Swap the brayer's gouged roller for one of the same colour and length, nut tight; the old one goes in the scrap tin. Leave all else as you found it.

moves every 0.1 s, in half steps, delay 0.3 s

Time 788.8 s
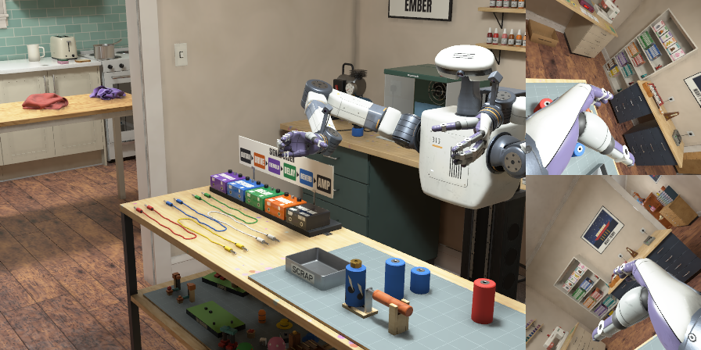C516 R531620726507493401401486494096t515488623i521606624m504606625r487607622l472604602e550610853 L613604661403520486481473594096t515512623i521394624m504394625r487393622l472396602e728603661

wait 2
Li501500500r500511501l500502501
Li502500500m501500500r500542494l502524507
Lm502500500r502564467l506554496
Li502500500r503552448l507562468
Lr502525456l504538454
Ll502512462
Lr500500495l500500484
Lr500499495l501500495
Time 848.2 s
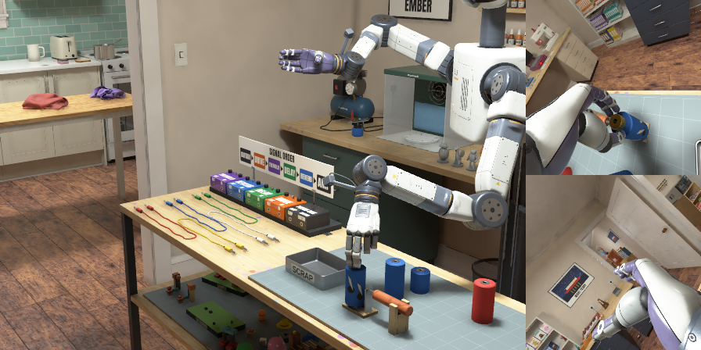C516 R532568786457493410411486544096t515488623i521606624m504606625r487607622l472604602e612557887 L558674647500600500545500590032t515476624i524430626m506429626r490460564l479461557e649654670

L502498499501584502500t500496500i500506500m500506500
L501500497501552502500t500497499i500502499m500502499
L500500500503508501500t501492498i500504499m500504498r500500499l500500499
L500500500502462499500t501486496i499506498m500506497r500500497l501500497
L499498503500432500500t501484495i499507498m500507497
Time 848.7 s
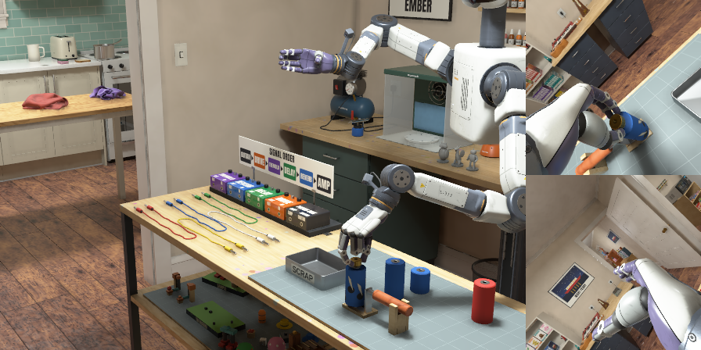C516 R532568786457493410411486544096t515488623i521606624m504606625r487607622l472604602e612557887 L558674647500600499595500533024t515473625i524435626m506435626r490460566l479461559e661647656

L499498503498420501500t501485496i499508498r500500497l501499497
L498498501498418501500m500507497r500500497l501500497
L498500501500418500500r500500497
L498500501500418500500r500500497l500500498e437512552
L498498501500416500500
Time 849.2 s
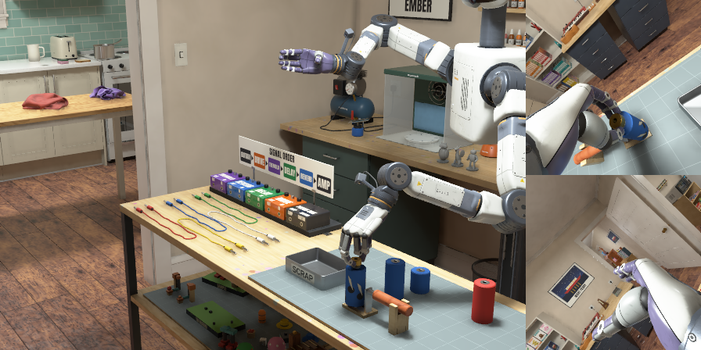C516 R532568786457493410411486544096t515488623i521606624m504606625r487607622l472604602e612557887 L558674647500600500574500567020t515470624i524435625m506435625r490460563l479460556e654653666

L498496501499434498500m499507498r500499497l500500498
L498494501499464498500
L500494500l500499498
L502492499
Lr499499499
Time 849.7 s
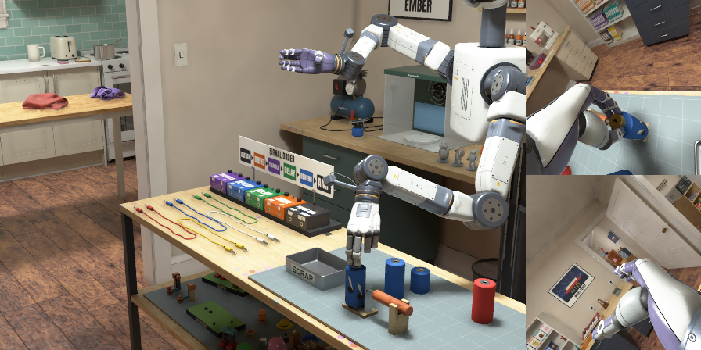C516 R532568786457493410411486544096t515488623i521606624m504606625r487607622l472604602e612557887 L558674647500600500521500598020t515471624i524436625m506436625r491460558l479460553e641655676

L500496500
hold
Lt502486496r500498499l500499499
hold
hold
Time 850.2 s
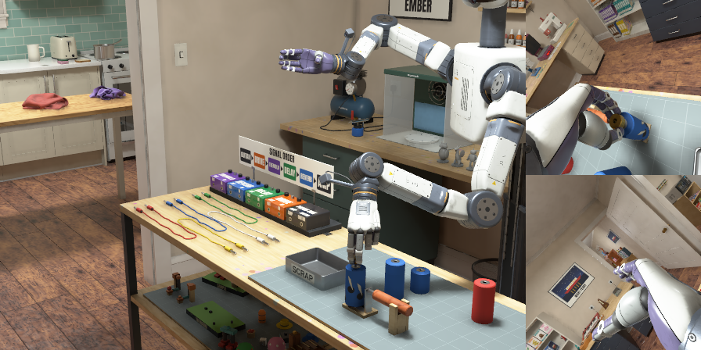C516 R532568786457493410411486544096t515488623i521606624m504606625r487607622l472604602e612557887 L558673647500600500519500598020t515471624i524436625m506436625r490459557l479459551e640654676

L502494499
L505486497
L520480494
L538478491
L568484482
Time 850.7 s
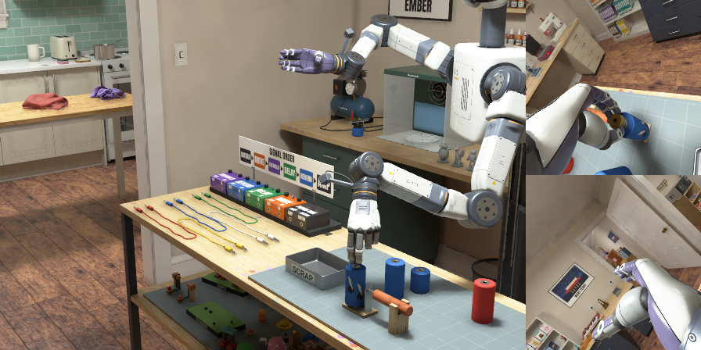C516 R532568786457493410411486544096t515488623i521606624m504606625r487607622l472604602e612557887 L558672647500600500519500598020t515471624i524436625m506436625r490457556l478458551e640654676

L592490476
L603498472e594512477
L601504473e596510480
L587522476e591508492
L569542481e582510506
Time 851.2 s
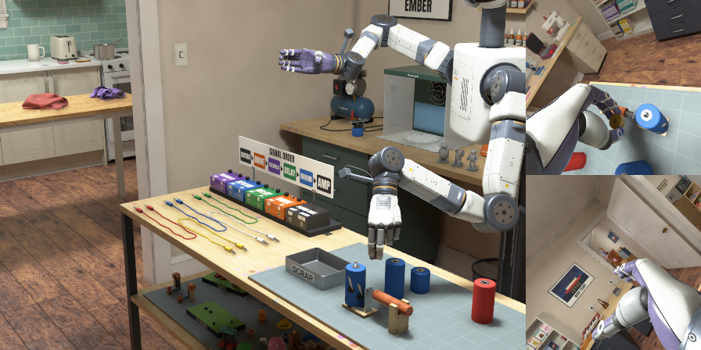C516 R532568786457493410411486544096t515488623i521606624m504606625r487607622l472604602e612557887 L578668641500600500519500598020t515471624i524436625m506436625r490457556l478458551e655657672

L550566487e572510516
L534586491e561510522
L524596494e549508524
L518596495
L512590498
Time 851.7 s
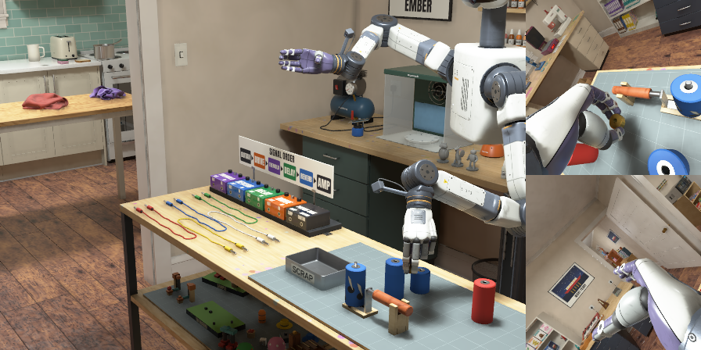C516 R532568786457493410411486544096t515488623i521606624m504606625r487607622l472604602e612557887 L591680638500600500519500598020t515471624i524436625m506436625r490457556l478458551e674659673

L508578498
L504560500
L502538499
L500520500
L500510500t501489497i498506498m500505498
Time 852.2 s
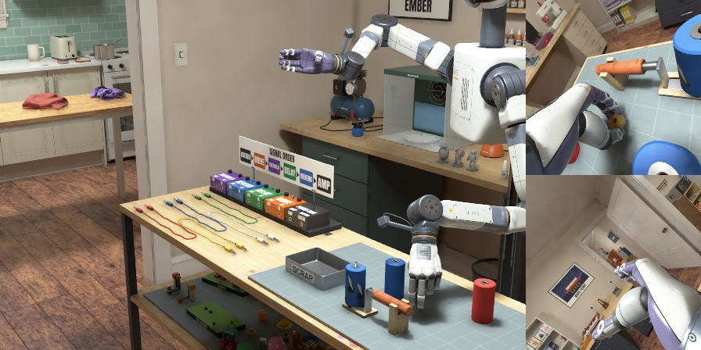C516 R532568786457493410411486544096t515488623i521606624m504606625r487607622l472604602e612557887 L594701637500600500519500598020t515471624i524436625m506436625r490457556l478458551e681661679

L500504500t500496499i499502499m500502499
Lt500501500i500499500m500499500
Lt500503500i501497500m500497500
Lt500505500i501495500m500495500
hold
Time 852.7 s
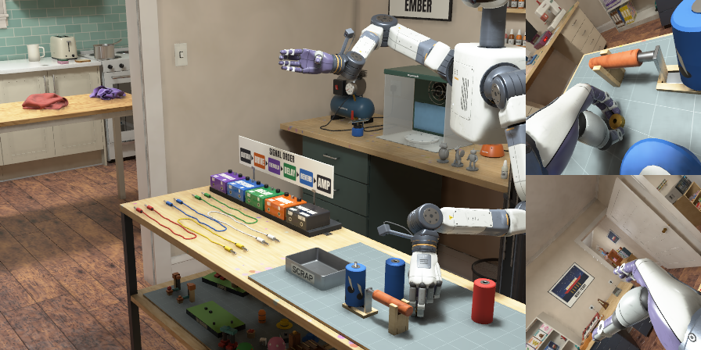C516 R532568786457493410411486544096t515488623i521606624m504606625r487607622l472604602e612557887 L594704637500600500519500598022t515471624i524435625m506435625r490457556l478458551e681661679

Lt500504500
Lt500503500
Lt500508500i500495500m500494500r500501502l500501501
L500494500t500520500i500481500m500483500r500503503l501502505
L500484500t500517500i499479499r500502506l500501504
L498464501t500511500i499487500m500489500r500501504l501502504
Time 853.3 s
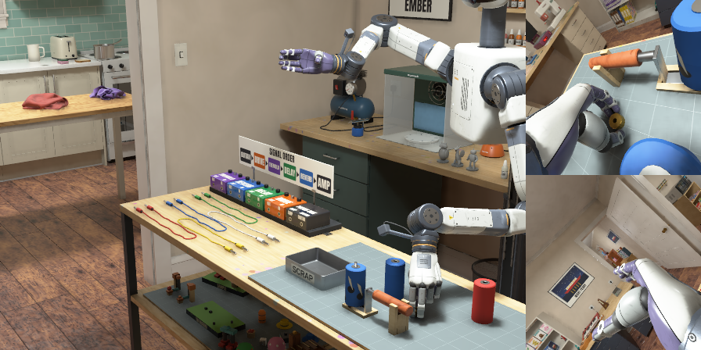C516 R532568786457493410411486544096t515488623i521606624m504606625r487607622l472604602e612557887 L594704637500600500519500598031t515476624i525430625m506430625r490457556l478458551e681661679

L498444501499500503500i499498500l500501504e497494486
L492420502501498506500r500500502l501501504e495494482
L490404503502498512500r500500502l500499503e489494483
L483402507502496517500r500500502l501500502e485498490
L480414509502496521500r500500502l500500501
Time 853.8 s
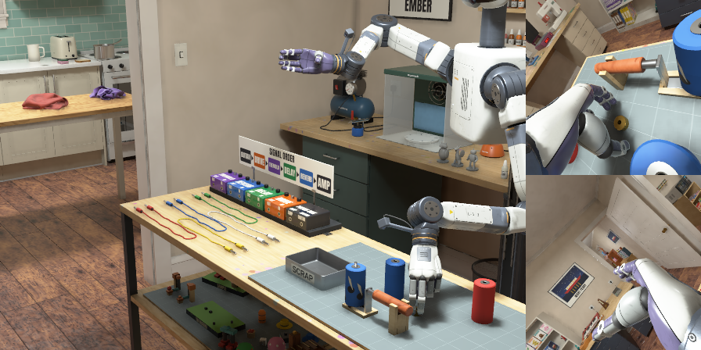C516 R532568786457493410411486544096t515488623i521606624m504606625r487607622l472604602e612557887 L594696637499600500519500598067t515494624i524411625m506413625r490460562l478461557e680660677

L474438511503496528500r500500502
L468460513504494532500r500500502
L465482514505492538500
L460494515506492540500
L463502515506494540500
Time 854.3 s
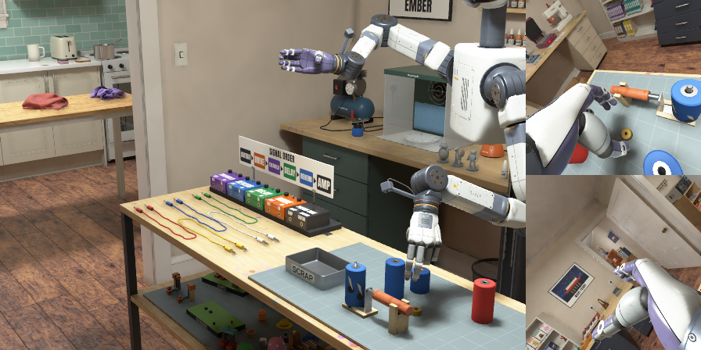C516 R532568786457493410411486544096t515488623i521606624m504606625r487607622l472604602e612557887 L587675640478598502515501599066t515494624i524412625m506413625r490460565l478461560e677661678

L463504515505494538500
L463504515503492539500e510512544
L460504515504492541500e513506529
L463504515505494538500e518502513
L468504513504494532500e514502513
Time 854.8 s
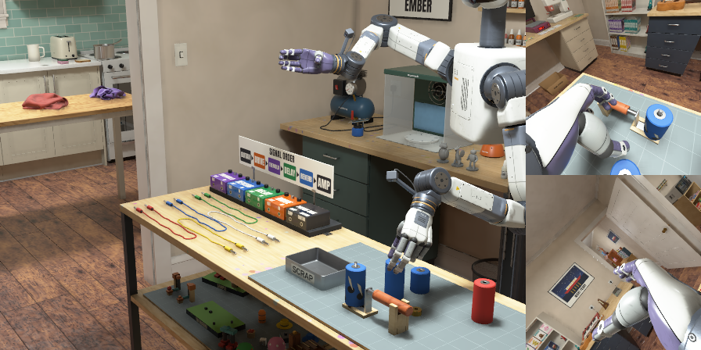C516 R532568786457493410411486544096t515488623i521606624m504606625r487607622l472604602e612557887 L577674643447585503508501600066t515494624i524412625m506413625r490460566l478461560e679665689

L476504510502496524500e507502512
L483502507502498517500e506500508
Le504498500
L498500501
hold
